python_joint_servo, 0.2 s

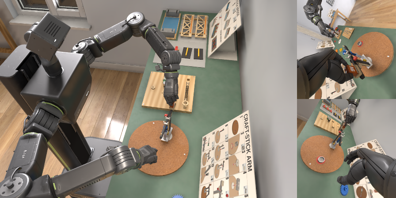R joints 135 67 -130 111 -60 52 156, 479 -241 197, 0 0 -100, 56 83 0, 47, tips 13 10 104, 20 69 106, 5 69 105, -9 34 55, -18 33 50. L joints 109 40 -106 95 125 -50 -60, 538 70 185, 29 -5 -96, 15 99 -1, 12, tips 12 -22 104, 13 -54 105, 6 -38 52, -8 -36 47, -18 -35 43. Torso joints 656. Base. Camera 604 -598 1014, -16 62 -77, 98 20 -5
right.servo_j([2.356, 1.166, -2.269, 1.936, -1.050, 0.900, 2.726])
right.gripper.move(0.047)
right.move_thumb(0.013, 0.010, 0.104)
right.move_index(0.020, 0.069, 0.106)
right.move_middle(0.005, 0.069, 0.105)
right.move_ring(-0.009, 0.034, 0.055)
right.move_little(-0.018, 0.033, 0.050)
left.servo_j([1.904, 0.703, -1.844, 1.662, 2.182, -0.869, -1.047])
left.gripper.move(0.012)
left.move_thumb(0.012, -0.022, 0.104)
left.move_index(0.013, -0.054, 0.105)
left.move_middle(0.006, -0.038, 0.052)
left.move_ring(-0.008, -0.036, 0.047)
left.move_little(-0.018, -0.035, 0.043)
torso.move(0.656)
base.move(0.000, 0.000, 0.000)

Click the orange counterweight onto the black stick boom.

left.servo_j([1.904, 0.704, -1.843, 1.663, 2.183, -0.869, -1.047])
left.gripper.move(0.000)
left.move_thumb(0.018, -0.059, 0.086)
left.move_index(0.020, -0.020, 0.086)
left.move_middle(0.005, -0.038, 0.052)
left.move_little(-0.018, -0.035, 0.042)
